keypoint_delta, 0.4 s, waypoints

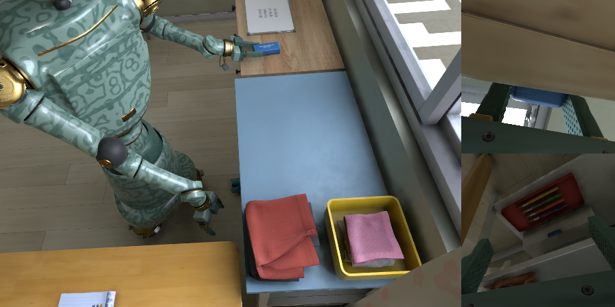R -125 1147 454, 32 94 -11, 27 3 96, 105. L 63 874 1094, 95 26 18, -19 0 98, 50. Base. Camera 1695, -5 83 55, 100 6 0

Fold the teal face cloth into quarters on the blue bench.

R502499499498502502498501502 L501501500501504490497504510 B500500500
